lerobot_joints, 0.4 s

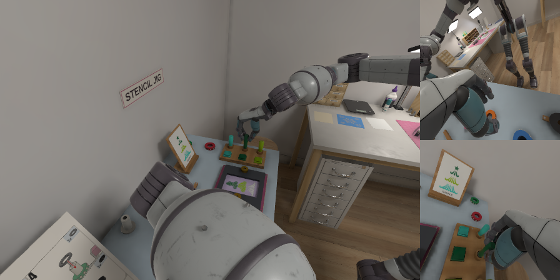R joints 71 70 -63 119 35 -81 81, 651 -411 93, -1 -5 -100, 85 -52 2, 9, tips 21 43 152, 34 73 154, 9 71 154. L joints 106 33 -96 77 124 -85 -101, 709 113 122, 0 0 -100, 76 64 0, 51, tips 21 -23 153, 34 -93 155, 9 -94 154. Torso joints 485. Base. Camera 694 402 625, 13 -81 -57, -99 -16 1
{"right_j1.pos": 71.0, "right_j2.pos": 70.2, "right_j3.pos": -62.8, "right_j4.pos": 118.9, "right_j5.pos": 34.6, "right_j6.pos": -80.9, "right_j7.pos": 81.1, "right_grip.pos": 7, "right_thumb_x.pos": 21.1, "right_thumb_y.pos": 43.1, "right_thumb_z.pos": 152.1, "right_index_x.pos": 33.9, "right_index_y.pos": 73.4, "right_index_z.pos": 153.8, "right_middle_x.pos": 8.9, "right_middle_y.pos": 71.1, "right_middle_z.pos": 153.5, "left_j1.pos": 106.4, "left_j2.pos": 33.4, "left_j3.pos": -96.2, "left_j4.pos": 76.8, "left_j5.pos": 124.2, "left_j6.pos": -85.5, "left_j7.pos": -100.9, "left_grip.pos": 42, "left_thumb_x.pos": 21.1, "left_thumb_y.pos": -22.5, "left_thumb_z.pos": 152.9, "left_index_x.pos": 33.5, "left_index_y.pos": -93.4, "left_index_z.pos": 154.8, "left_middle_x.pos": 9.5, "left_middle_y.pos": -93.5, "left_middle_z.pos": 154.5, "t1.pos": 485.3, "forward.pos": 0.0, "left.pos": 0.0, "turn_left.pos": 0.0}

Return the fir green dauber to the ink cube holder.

{"right_j1.pos": 70.4, "right_j2.pos": 69.9, "right_j3.pos": -63.0, "right_j4.pos": 118.5, "right_j5.pos": 33.9, "right_j6.pos": -80.4, "right_j7.pos": 81.5, "right_grip.pos": 0, "right_thumb_x.pos": 25.1, "right_thumb_y.pos": 63.1, "right_thumb_z.pos": 145.2, "right_index_x.pos": 30.8, "right_index_y.pos": 56.4, "right_index_z.pos": 146.8, "right_middle_x.pos": 8.8, "right_middle_y.pos": 66.6, "right_middle_z.pos": 151.6, "left_j1.pos": 106.4, "left_j2.pos": 33.4, "left_j3.pos": -96.2, "left_j4.pos": 76.8, "left_j5.pos": 124.2, "left_j6.pos": -85.5, "left_j7.pos": -100.9, "left_grip.pos": 42, "left_thumb_x.pos": 21.0, "left_thumb_y.pos": -22.7, "left_thumb_z.pos": 152.9, "left_index_x.pos": 33.5, "left_index_y.pos": -93.4, "left_index_z.pos": 154.8, "left_middle_x.pos": 9.5, "left_middle_y.pos": -93.6, "left_middle_z.pos": 154.4, "t1.pos": 485.2, "forward.pos": 0.1, "left.pos": 0.0, "turn_left.pos": 0.0}
